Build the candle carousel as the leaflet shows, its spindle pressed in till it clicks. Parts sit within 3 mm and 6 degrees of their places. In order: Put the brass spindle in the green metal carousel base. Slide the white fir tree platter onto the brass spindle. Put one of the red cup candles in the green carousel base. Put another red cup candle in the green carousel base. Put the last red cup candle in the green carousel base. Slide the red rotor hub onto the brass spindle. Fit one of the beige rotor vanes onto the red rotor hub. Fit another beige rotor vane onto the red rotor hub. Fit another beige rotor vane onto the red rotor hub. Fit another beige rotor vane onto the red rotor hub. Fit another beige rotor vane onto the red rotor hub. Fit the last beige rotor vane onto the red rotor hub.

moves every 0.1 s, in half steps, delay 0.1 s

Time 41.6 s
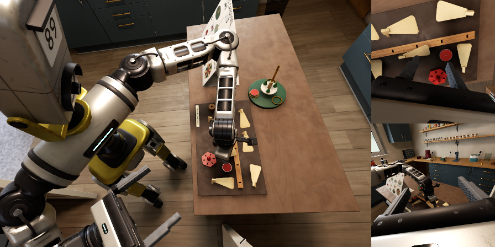C562 R476592258580507560560485422110e401647198 L520675298513599495459500409062e519607372

B500500482
R501500502 L501500502
hold
hold
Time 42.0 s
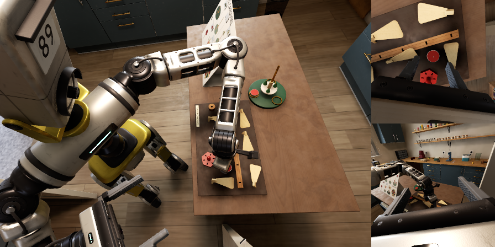C562 R472592253583507555555485418110e393647199 L519675291512599494453500412062e523607365

hold
hold
L499514498502496506500
L498526494504490509500
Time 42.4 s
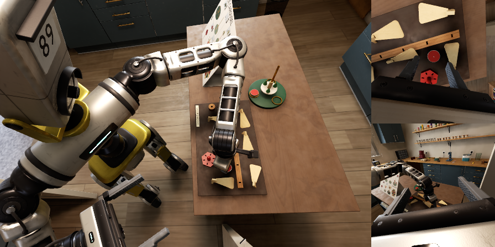C562 R473592253583507555555485418110e394647199 L519675291512599494454500411062e523607365

L498532494506490511500
L499532498506492511495
L498534501502494506500
L500536500
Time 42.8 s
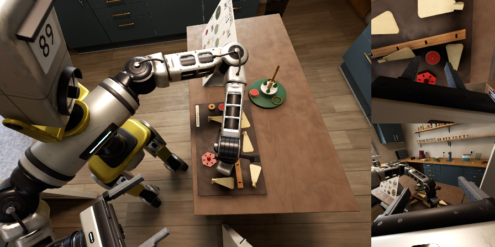C562 R473592253583507555555485418110e394647199 L519682291504600498460500408057e524610361

L502536499500500500500
L502532499
L500522500
L500510500
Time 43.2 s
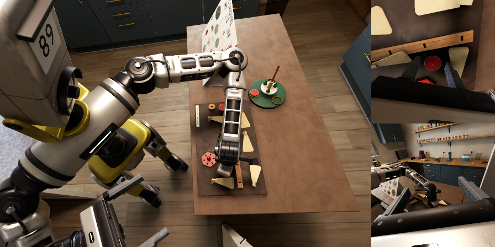C562 R473592253583507555555485418110e394647199 L519690290504600498460500408057e523613360

hold
hold
L500500500500500500476
hold
